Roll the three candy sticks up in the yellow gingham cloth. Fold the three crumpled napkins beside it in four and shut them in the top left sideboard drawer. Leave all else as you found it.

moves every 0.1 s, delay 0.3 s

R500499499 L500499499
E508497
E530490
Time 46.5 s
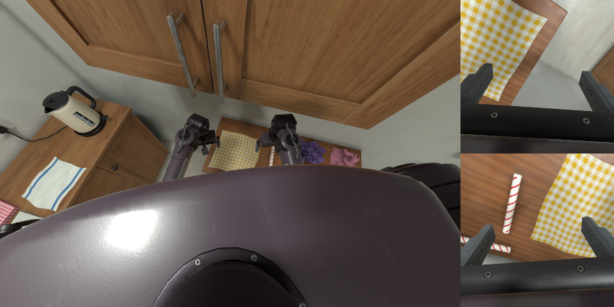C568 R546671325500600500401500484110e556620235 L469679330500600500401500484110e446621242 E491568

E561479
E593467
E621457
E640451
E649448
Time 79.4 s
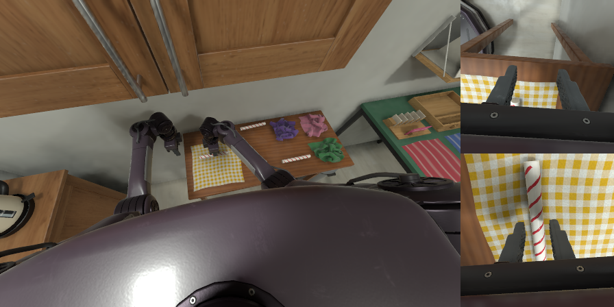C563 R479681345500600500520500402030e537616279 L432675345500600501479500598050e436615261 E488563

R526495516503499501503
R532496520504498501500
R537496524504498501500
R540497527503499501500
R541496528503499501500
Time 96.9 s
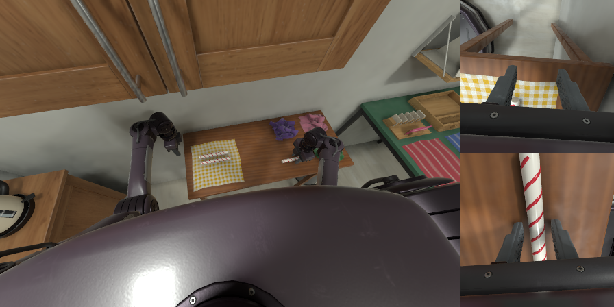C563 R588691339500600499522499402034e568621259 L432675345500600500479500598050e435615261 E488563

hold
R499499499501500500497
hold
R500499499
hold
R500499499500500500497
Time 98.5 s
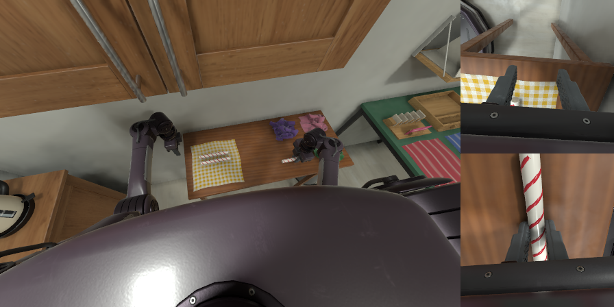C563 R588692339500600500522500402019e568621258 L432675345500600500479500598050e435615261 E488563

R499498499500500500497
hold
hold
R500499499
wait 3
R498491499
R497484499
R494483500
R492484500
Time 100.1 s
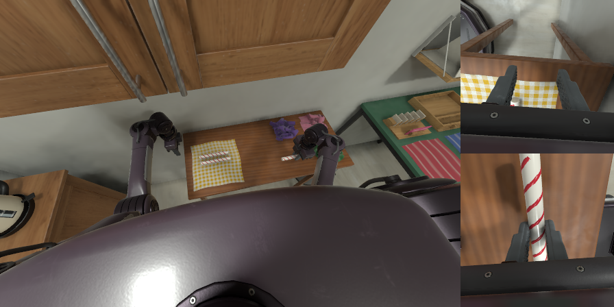C563 R584684339500600500522500402019e560622260 L432675345500600500479500598050e435615261 E488563

R470497502
R464497502
R460497503
R456497505
R453497505
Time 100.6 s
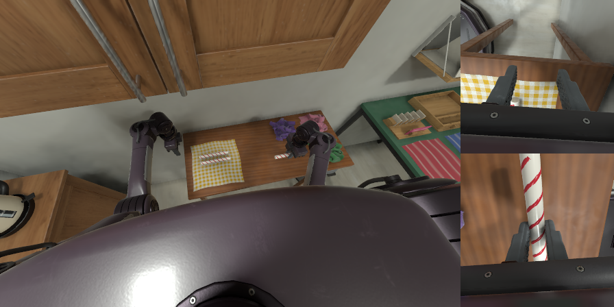C563 R574682341500600500522500402019e556623259 L432675345500600500479500598050e435615261 E488563

R450497505
R448497506
R447498506
R446498506
R447498505500501500500
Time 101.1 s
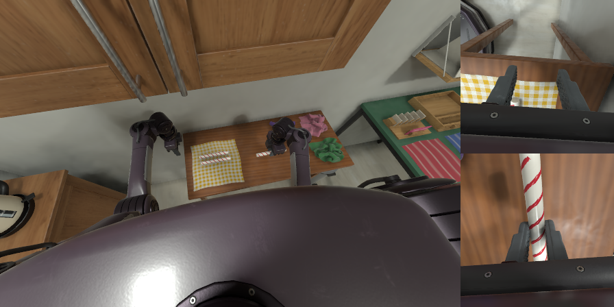C563 R546681344500600500522500402019e552623260 L432675345500600500479500598050e435615261 E488563

R448498506
R450498506
R453498505
R456498504
R459498504
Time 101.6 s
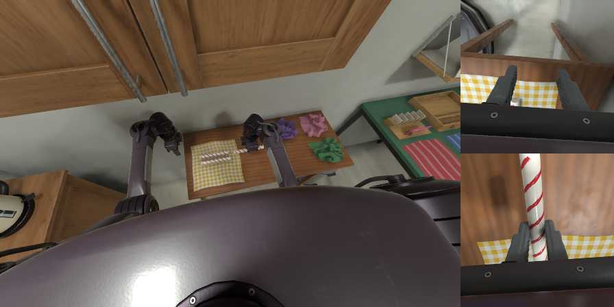C563 R517680347501600499521499402019e548621268 L432675345500600501479500598050e435615261 E488563

R464498504
R470499504501500501500
R474500503
R476501502
R478502502
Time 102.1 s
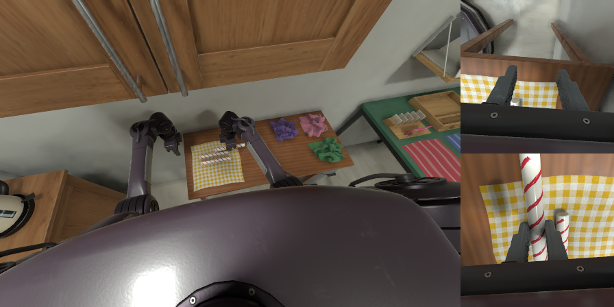C563 R496680350501600499521499402019e543618276 L432675345500600501479500598050e435615261 E488563

R480503503
R488501501
hold
R501499499
hold
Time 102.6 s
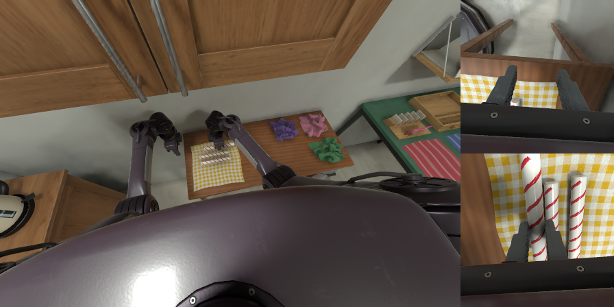C563 R482681352500600500521500402019e537613283 L432675344500600501479500598050e436615261 E488563

R500500499
R493502500
R487505501
R488506501
R492506500
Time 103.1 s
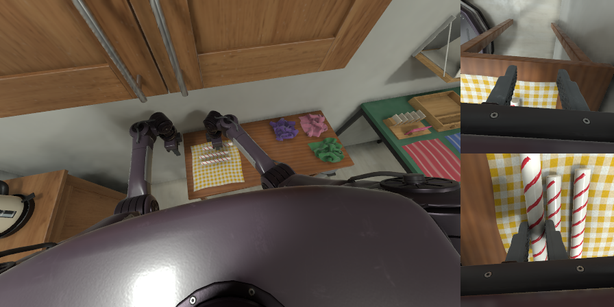C563 R482682352500600500521500402019e537613283 L432675344500600501479500598050e435615261 E488563

R497507500
R500508499
R501509499
R501509499
R501508499
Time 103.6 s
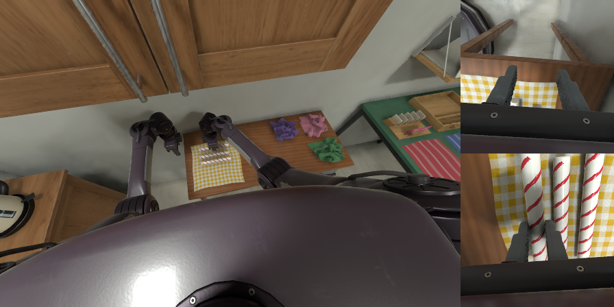C563 R476686353500600500521500402019e534610287 L432675344500600501479500598050e436615261 E488563

R501505498
R501502497
R501500495
R502498495
R502496495
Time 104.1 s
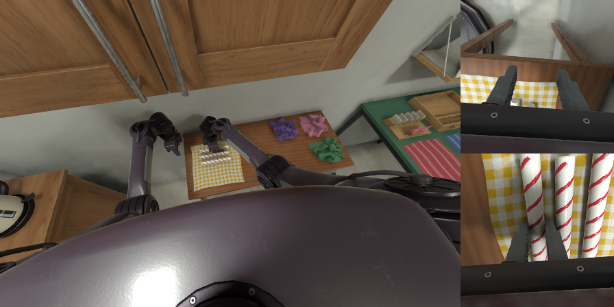C563 R476691353500600500521500402019e533609288 L432675344500600500479500598050e436615261 E488563

R502495495
R502495494
R502496495
R501496496
R501496495
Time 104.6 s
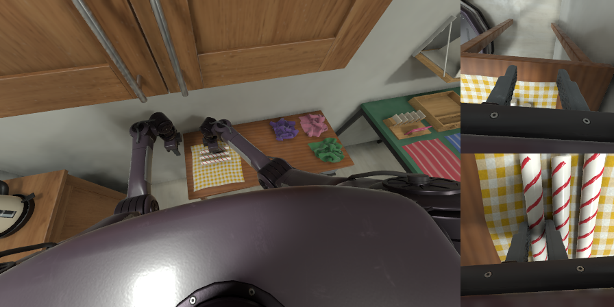C563 R477690351500600500521500402019e535611286 L432675344500600501479500598050e436615261 E488563

R501497495
R502497495
R502497495
R502497495
R502497495
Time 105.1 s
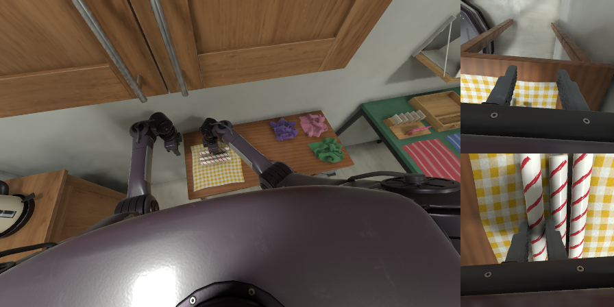C563 R477688348500600500521500402019e536613284 L432675345500600501479500598050e436615261 E488563

R502496495
R502496494
R502494493
R502493492
R502492492
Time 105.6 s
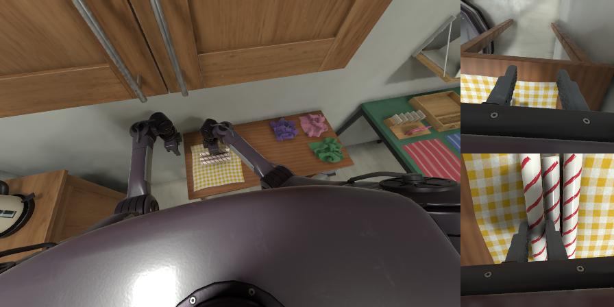C563 R478687346500600500521500402019e537614281 L432675345500600501479500598050e436615261 E488563

R503492492
hold
R501498498
hold
hold
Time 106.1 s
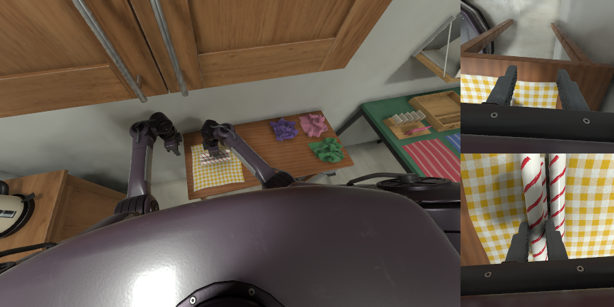C563 R478683342500600500521500402019e538616277 L432675345500600501479500598050e436615261 E488563

R502500496
R503500492
R503500491
R502500493
R502501494
R502501496
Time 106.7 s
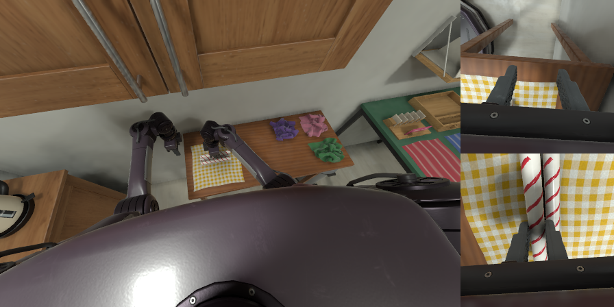C563 R479683340500600500521500402019e539617275 L432675345500600501479500598050e436615261 E488563

R502501498
R501502499
R501503499
R500503499
R500503499
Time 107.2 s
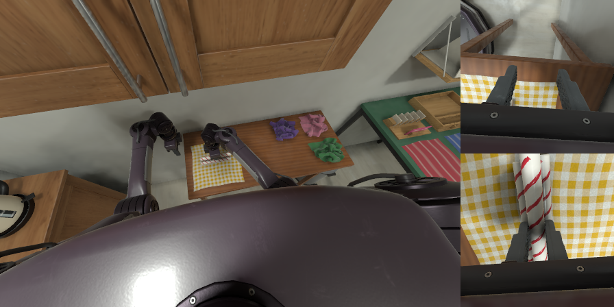C563 R480685338500600500521500402019e540618274 L432675345500600501479500598050e435615261 E488563

R501503499
hold
hold
hold
hold
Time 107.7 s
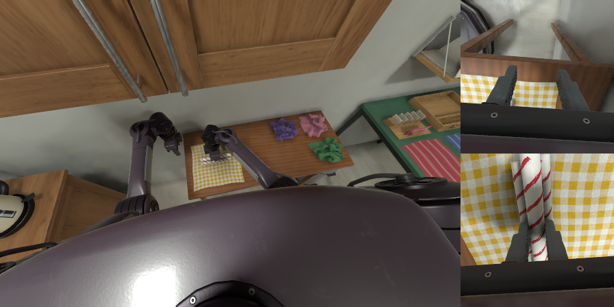C563 R480687338500600500521500402019e540618274 L432675345500600501479500598050e435615261 E488563

hold
R502499499
hold
hold
hold
R501500499500500500509
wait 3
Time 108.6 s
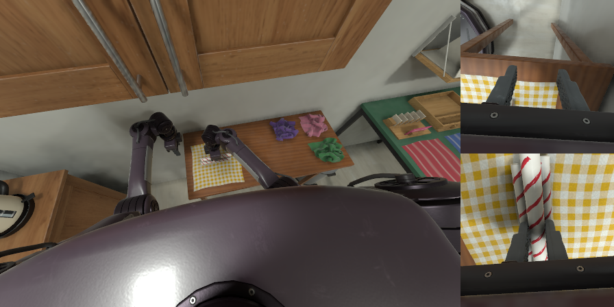C563 R480687338500600500521500402019e541618274 L432675345500600501479500598050e435615261 E488563

hold
hold
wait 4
R501492500 L502499499500500500497
R501485500 L503499500500500500496
R501485500 L505499501
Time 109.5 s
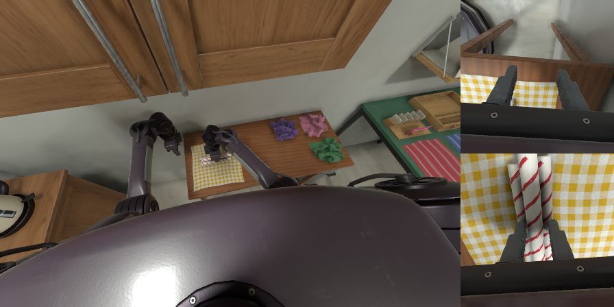C563 R480687338500600500521500402028e541618274 L432675345500600501479500598050e435615261 E488563

R501488501 L506499501
R502492504 L509499503500500500497
R505496508 L511499505500500500494
R508498513 L514500507
R510497518 L517501508500500500496
